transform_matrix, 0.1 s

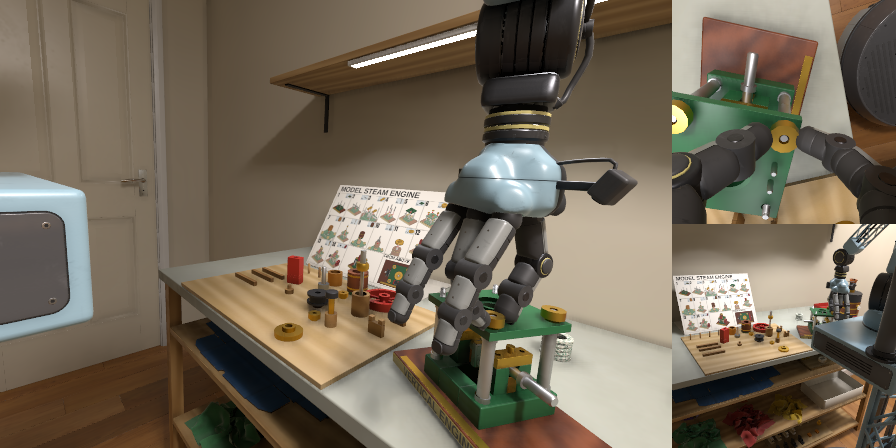R 508 -249 961, 0 0 -100, -92 38 0, 17, tips 0 -21 175, 30 97 176, 0 19 177, -30 104 172. Camera 132 -349 1096, 73 66 -15, 68 -74 5
matrix: -0.384 -0.923 0.003 0.508 -0.923 0.384 0.000 -0.249 -0.001 -0.003 -1.000 0.961; gripper: 0.017; thumb: 0.000 -0.021 0.175; index: 0.030 0.097 0.176; middle: 0.000 0.019 0.177; ring: -0.030 0.104 0.172

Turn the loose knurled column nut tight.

matrix: -0.406 -0.914 0.003 0.508 -0.914 0.406 0.001 -0.249 -0.003 -0.002 -1.000 0.960; gripper: 0.002; thumb: 0.000 0.014 0.156; index: 0.030 0.094 0.176; middle: 0.000 -0.033 0.141; ring: -0.030 0.099 0.175
